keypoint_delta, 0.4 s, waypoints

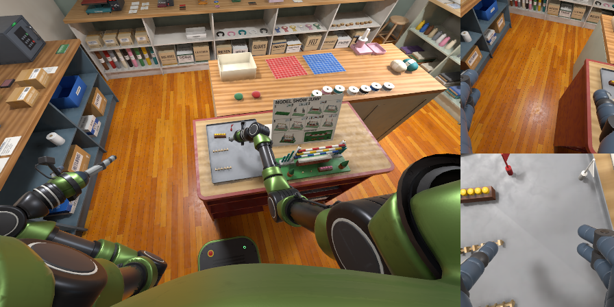R 60 828 592, 1 89 45, 100 -3 3, 91, tips 0 -55 145, 12 54 147, -12 54 147. L -458 493 253, -27 57 77, 94 0 33, 126, tips 0 75 145, 12 -74 147, -12 -74 147. Base. Camera 954, 0 86 52, 100 0 0

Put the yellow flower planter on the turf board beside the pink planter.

R495502505496502498505501498t500500500i500500500m500500500 L493503505501501500501502500 B567559501
